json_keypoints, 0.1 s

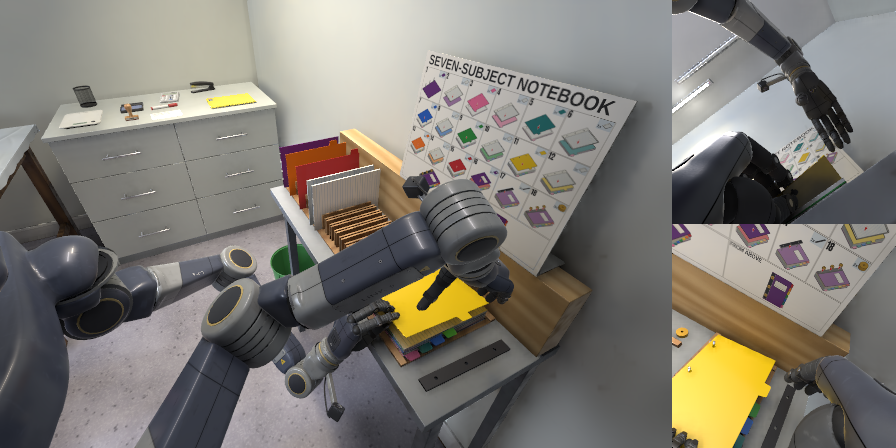R 612 -83 180, -9 20 -97, 99 -4 -10, 96, tips 15 -12 123, 21 106 124, 4 106 125, -13 107 122, -28 104 102. L 567 3 53, 97 -13 20, 21 6 -98, 0, tips 16 -43 123, 22 -54 125, 3 -52 125, -12 -49 121, -26 -49 109. Base. Camera 277 -320 594, 37 71 -60, 88 -47 -1
{"right": {"points": [623.1, -106.9, 296.9, 554.3, -80.5, 185.9, 669.6, -84.6, 174.0], "thumb": [14.9, -12.0, 123.1], "index": [21.1, 105.7, 124.2], "middle": [3.9, 106.3, 125.3], "ring": [-12.6, 106.7, 121.6], "little": [-28.1, 104.4, 102.2]}, "left": {"points": [450.3, 18.9, 29.0, 568.9, 4.1, 43.2, 564.7, 2.9, 62.8], "thumb": [16.1, -43.2, 123.4], "index": [21.9, -54.3, 125.4], "middle": [3.2, -51.6, 124.6], "ring": [-12.2, -48.7, 121.4], "little": [-26.4, -49.2, 108.8]}, "base": [0.0, 0.0, 0.000]}

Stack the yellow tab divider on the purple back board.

{"left": {"points": [448.8, 19.3, 38.1, 568.3, 4.1, 41.4, 566.0, 4.0, 61.5], "thumb": [12.0, -58.7, 116.3], "index": [20.0, -39.9, 118.9], "middle": [4.2, -50.2, 123.5], "ring": [-10.9, -43.6, 118.4], "little": [-26.1, -48.7, 108.6]}, "base": [0.0, 0.1, 0.000]}
